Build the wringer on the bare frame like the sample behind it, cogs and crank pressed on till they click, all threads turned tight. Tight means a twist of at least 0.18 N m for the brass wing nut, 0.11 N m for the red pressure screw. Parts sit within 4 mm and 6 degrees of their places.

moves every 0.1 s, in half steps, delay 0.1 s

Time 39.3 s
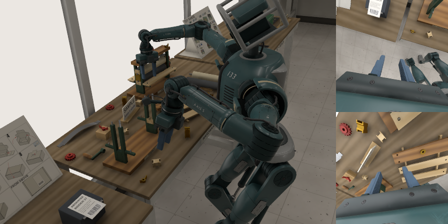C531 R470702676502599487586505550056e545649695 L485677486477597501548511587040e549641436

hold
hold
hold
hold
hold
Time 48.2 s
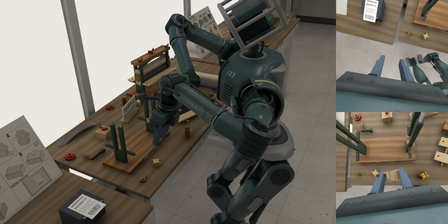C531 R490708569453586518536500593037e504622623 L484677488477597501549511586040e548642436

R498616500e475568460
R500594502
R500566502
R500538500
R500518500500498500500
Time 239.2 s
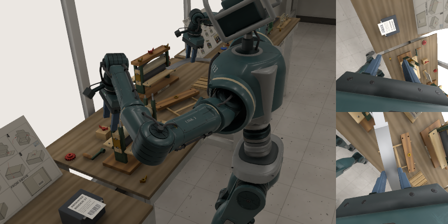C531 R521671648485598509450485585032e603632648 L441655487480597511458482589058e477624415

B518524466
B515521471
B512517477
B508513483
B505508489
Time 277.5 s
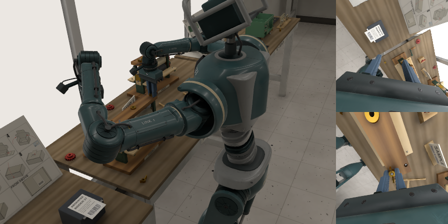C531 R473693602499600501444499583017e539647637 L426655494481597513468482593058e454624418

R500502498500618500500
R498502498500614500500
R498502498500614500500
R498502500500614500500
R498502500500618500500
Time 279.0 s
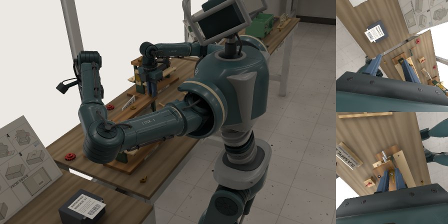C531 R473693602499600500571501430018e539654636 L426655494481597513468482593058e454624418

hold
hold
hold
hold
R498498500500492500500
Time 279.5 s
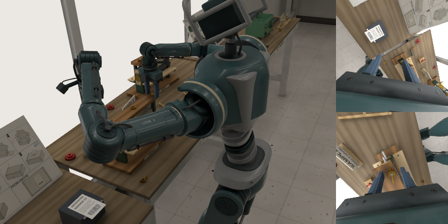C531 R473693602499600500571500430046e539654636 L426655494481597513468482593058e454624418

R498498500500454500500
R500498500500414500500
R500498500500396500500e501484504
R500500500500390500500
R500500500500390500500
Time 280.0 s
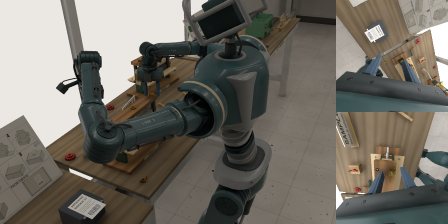C531 R473693602500600500600500497046e538651636 L426655494481597513468482593058e454624418

R502500500500390500500
R500498500500390500500
R500500500500390500500
R500500500500390500500
R500500500500390500500
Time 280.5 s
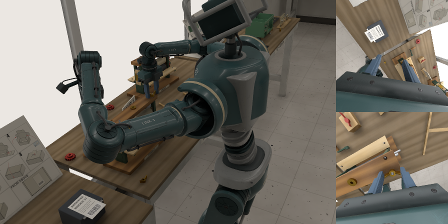C531 R473693602500600501553500585046e538649636 L426655494481597513468482593058e454624418

R500500500500390500500
R500500500500390500500
R500500500498392500500
R500500500498392500500
R500500500500392500500
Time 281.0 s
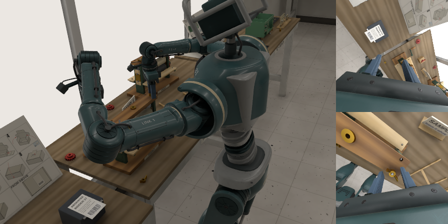C531 R473693602500600500454500589046e539648637 L426655494481597513468482593058e454624418

R500500500500390502500e502486502
R500500500500390502500
R500500500500398500500
R502500500500436500500
R500500500
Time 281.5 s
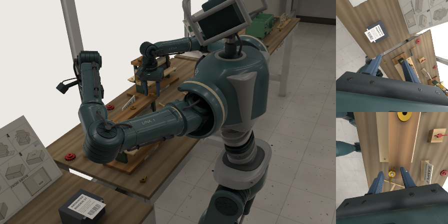C531 R473693602499600500402499520046e539646637 L426655494481597513468482593058e454624418

hold
hold
R500500500500454500500
R500500500500408500500
R500500500500392500500
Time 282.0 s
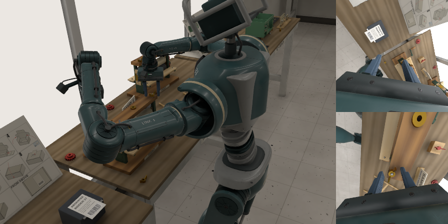C531 R473693601499600500401499485046e539645637 L426655494481597513468482593058e454624418

R500500500500392500500
R500500500500392500500
R500500502502390500500
R500500502502390500500
R500500500500390500500
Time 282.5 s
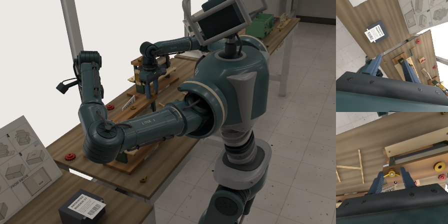C531 R473693602499600500463500407046e539645638 L426655494481597513468482593058e454624418

R500500500500392500500
R500500500500398500500
R500500500500436500500
R500500500500478500460
R500500500500496500460
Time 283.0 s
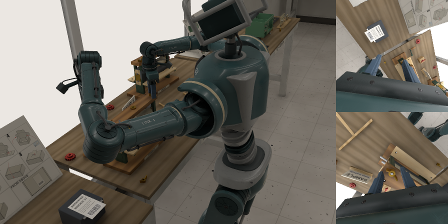C531 R473693602499600500531500405043e539644638 L426655494481597513468482593058e454624418

R500500500500500500460
R500500500500502500466
hold
hold
R500500500500508500500
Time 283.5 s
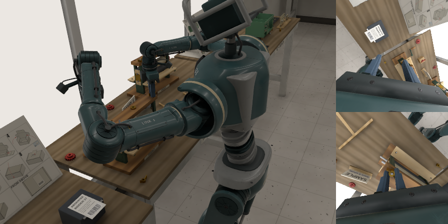C531 R473693602499600500530500405016e539644638 L426655494481597513468482593058e454624418

R500500500500546500500
R500500500500586500500e500498500
R500500500500606500500
R500500500500608500500
R500500500500608500500
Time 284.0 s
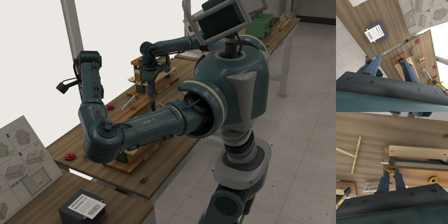C531 R473693602499600500457500410015e539644638 L426655494481597513468482593058e454624418

R500500500500610500500
R500500498500610500500
R500500498500610500500
R500500498498610500500
R500500498498608500500
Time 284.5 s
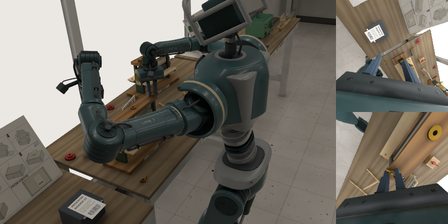C531 R473693602499600501402499480015e539646637 L426655494481597513468482593058e454624418

R500500498500610500500
R500500498500608500500
R500500498500610500500
R498500498500610500500e498500500
R498500498500610500500
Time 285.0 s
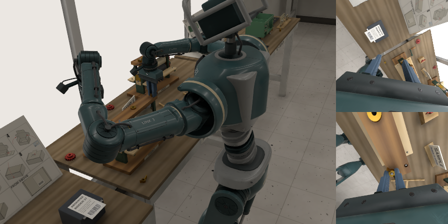C531 R473693602499600501442499581015e539647637 L426655494481597513468482593058e454624418

R498500498500608500500
R498500498500608500500
R498500500500610500500
R498500500500610500500
R498500500500608500500
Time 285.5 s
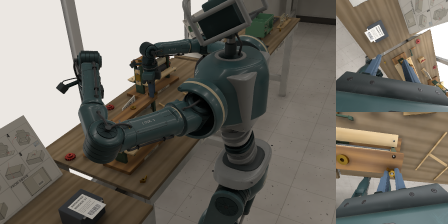C531 R474693602500600500539500592015e539649637 L426655494481597513468482593058e454624418

R498500500500610500500
R498500500500610500500
R498500500500610500500
R498500500500610500500
R498500500500610500500
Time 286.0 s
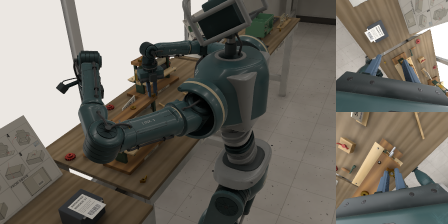C531 R473693602499600500599501512015e539651636 L426655494481597513468482593058e454624418

R500500500500608500500
R500500500500610500500
R500500500500602500500
R500500500500564500500
R500500500500524500530
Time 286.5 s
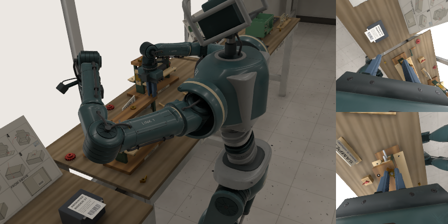C531 R473693602499600500573501431015e539653636 L426655494481597513468482593058e454624418

hold
hold
hold
hold
hold
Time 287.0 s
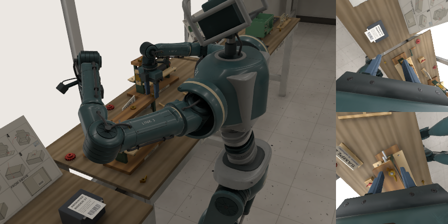C531 R473693602499600500571501430045e539653636 L426655494481597513468482593058e454624418

R500500500500492500500
R500500500500454500500
R500500500500420500500
R500500500500440500500
hold
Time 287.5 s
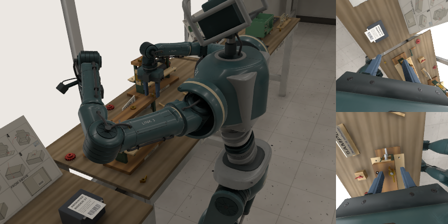C531 R473693601499600500593501464045e539652636 L426655494481597513468482593058e454624418

hold
hold
R500500500500454500500
R500500500500408500500
R500500500500392500500
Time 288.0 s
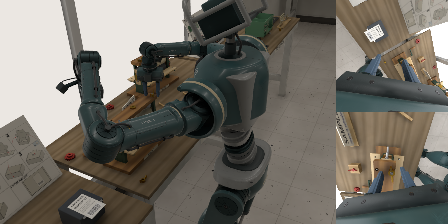C531 R473693602499600500600501498045e539652636 L426655494481597513468482593058e454624418

R500500500500392500500
R500500500500390500500e500488502
R500500500500390500500
R500500502500390500500
R500500500500392500500
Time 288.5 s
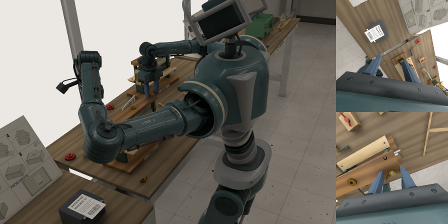C531 R473693602500600500553500585045e539649637 L426655494481597513468482593058e454624418

R500500500500390500500
R500500500500390500500
R500500500500392500500
R500500500500392500500
R500500500500392500500
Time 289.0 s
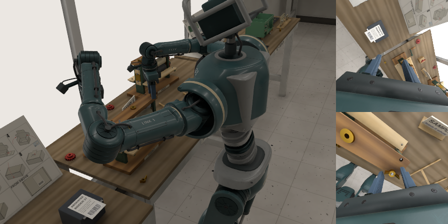C531 R473693602500600501454499589045e539648637 L426655494481597513468482593058e454624418

R500500500500390500500e502490502
R500500500498390500500
R500500500498390500500
R500500500500390502500
R500500500500392502500
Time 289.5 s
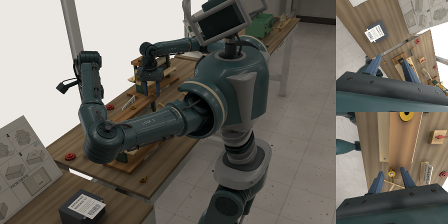C531 R473693602499600500400499506045e539646637 L426655494481597513468482593058e454624418

R500500500500390500500
R500500500500390500500
R500500500500390500500
R500500500500392500500e502486502
R500500500500390500500
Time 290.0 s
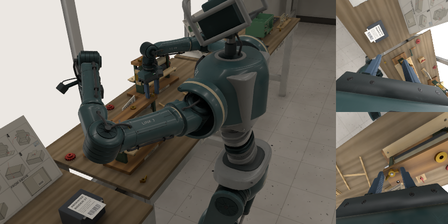C531 R473693601499600500444499417045e539644638 L426655494481597513468482593058e454624418

R500498500502390500500
R500500500500392500500
R500500500500398500500
R500500500500436500500
R500500500500478500460
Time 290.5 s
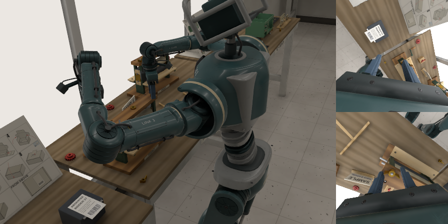C531 R473693602499600500529500404045e539643638 L426655494481597513468482593058e454624418

R500500500500496500460
R500500500500500500460
R500500500500502500464
hold
hold
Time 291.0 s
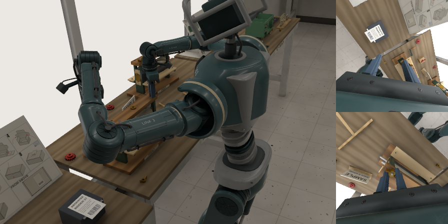C531 R473693602499600500530500405017e539643638 L426655494481597513468482593058e454624418

R500500500500506500500
R500500500500546500500
R500500500500588500500
R500500500500606500500
R500500500500608500500
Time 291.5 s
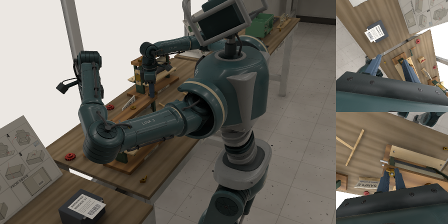C531 R473693602499600500477500403016e539644638 L426655494481597513468482593058e454624418

R500500500500610500500
R500500500500608500500
R500500500500610500500
R500500500500610500500
R500500498500610500500
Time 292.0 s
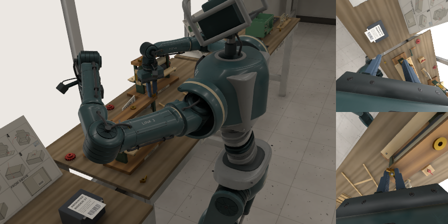C531 R473693602499600501404499471016e539646637 L426655494481597513468482593058e454624418

R500500498500608500500
R500500498500608500500
R500500498500610500500
R500500498500608500500
R498500498500608500500
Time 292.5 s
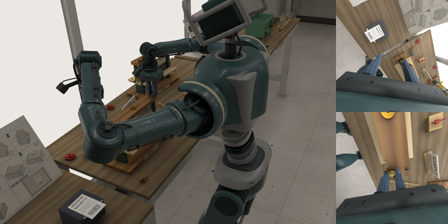C531 R473693602499600501419499559016e539647637 L426655494481597513468482593058e454624418

R498500498500610500500
R498500498500610500500
R498500500500610500500
R498500500500602500500
R498500500500564502500
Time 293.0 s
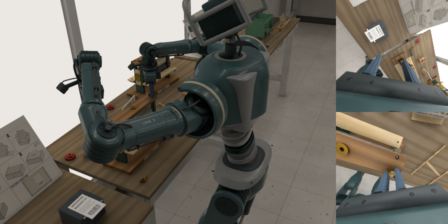C531 R473693602500600500518500598016e539649637 L426655494481597513468482593058e454624418

R498500500500522502500
hold
R498500500500500500500
hold
R498500500500508500500
R498500500500546500500e498496500
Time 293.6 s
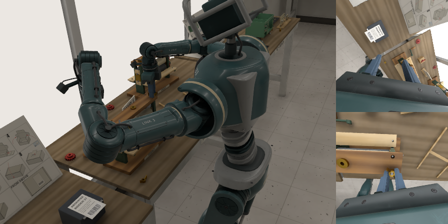C531 R473693602500600500530500596016e539649637 L426655494481597513468482593058e454624418

R498500500500586500500
R498500500500606500500
R498500500500608500500
R498500500500612500500
R498500500500612500500
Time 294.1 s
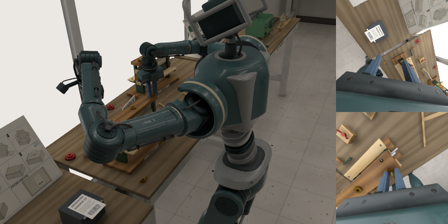C531 R473693602500600500594500534016e539651636 L426655494481597513468482593058e454624418

R498500500500610500500
R498500500500610500500
R500500500500610500500
R500500500500602500500
R500500500500564500500
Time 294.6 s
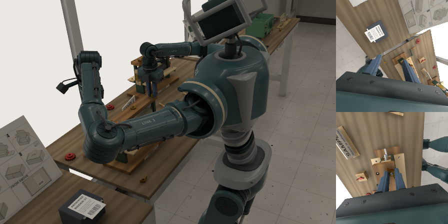C531 R473693602499600500578501438016e539653636 L426655494481597513468482593058e454624418

R500500500500524500530
hold
hold
hold
hold
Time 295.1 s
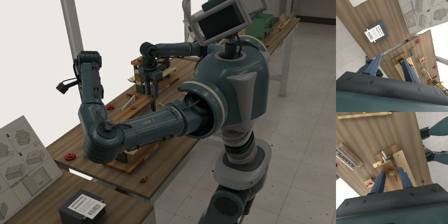C531 R473693602499600500571501430046e539653636 L426655494481597513468482593058e454624418

R500500500
R500500500500492500500
R500500500500454500500
R500500500500414500500
R500500500500396500500
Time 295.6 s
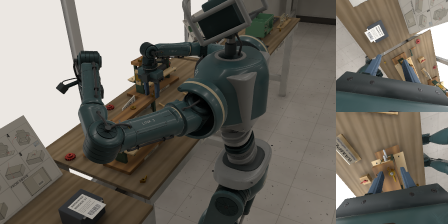C531 R473693602499600500591501458046e539653636 L426655494481597513468482593058e454624418

R500500500500390500500
R500500500500390500500
R500500500500390500500
R500500500500392500500
R500500500500392500500
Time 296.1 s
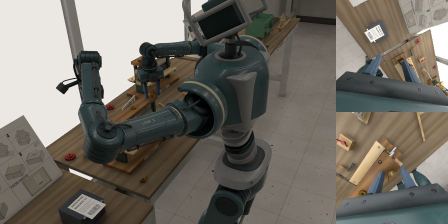C531 R473693601500600500583500556046e539651636 L426655494481597513468482593058e454624418

R500500500500392500500e500488502
R500500500500390500500
R500500500500390502500
R500500500500392502500
R500500500500392500500
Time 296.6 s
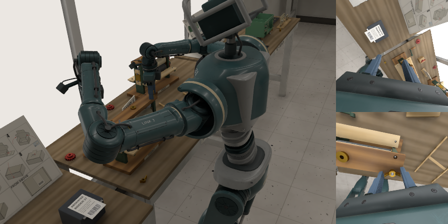C531 R473693602499600501494499600046e539648637 L426655494481597513468482593058e454624418

R500500500500392500500
R500500500500392500500
R500500500500390500500
R500500500500390500500
R500500500500392500500e502488502
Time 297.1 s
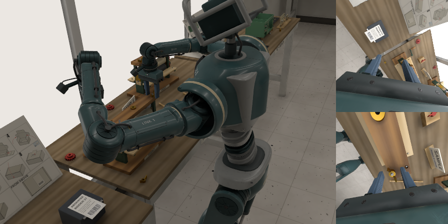C531 R473693602499600501411499545046e539647637 L426655494481597513468482593058e454624418

R500500500500392500500
R500498500500390500500
R500500500500390500500
R500500500500392500500
R500500500500390500500
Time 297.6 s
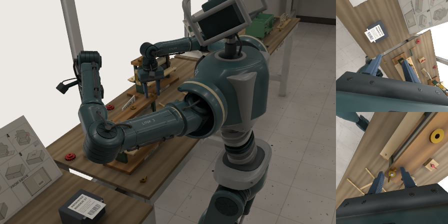C531 R473693602499600500415499448046e539645637 L426655494481597513468482593058e454624418

R500500500500390500500
R500500502500390500500
R500500502500390500500
R500500500500392500500
R500500500500398500500
